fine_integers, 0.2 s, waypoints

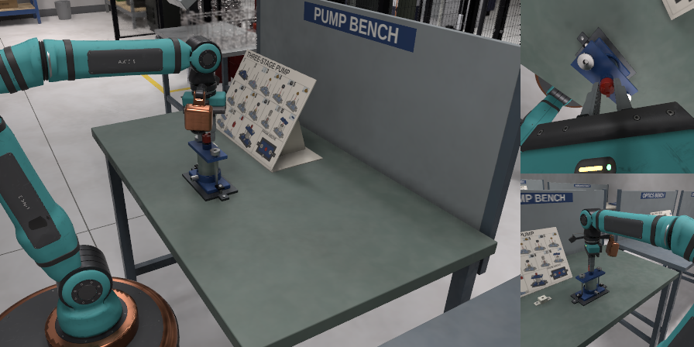R 439 -59 151, 0 0 -100, 81 -58 0, 24. Camera -152 -1163 694, 51 72 -47, 82 -57 0
43894,-5936,15079,-27929,-14377,-61,2369

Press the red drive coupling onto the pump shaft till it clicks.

43942,-6021,15133,-27914,-14368,-24,0
